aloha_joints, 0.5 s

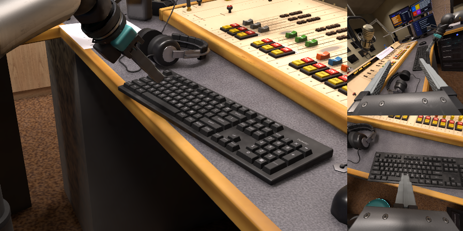R joints -36 66 30 138 -124 59 27, 359 -284 82, 64 18 -75, 20 -98 -6, 0. L joints -8 50 10 141 99 -43 131, 341 84 234, 48 -87 -11, -85 -44 -29, 80. Torso joints 352. Camera 43 -1036 390, 38 82 -43, 90 -43 -1
[-0.131, 0.864, 0.176, 2.454, 1.723, -0.754, 2.294, 1.00, -0.634, 1.149, 0.515, 2.415, -2.157, 1.031, 0.463, 0.00, 0.352]

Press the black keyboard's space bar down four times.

[-0.130, 0.864, 0.175, 2.452, 1.725, -0.755, 2.292, 1.00, -0.443, 1.316, 0.172, 2.402, -2.335, 1.012, 0.695, 0.00, 0.352]
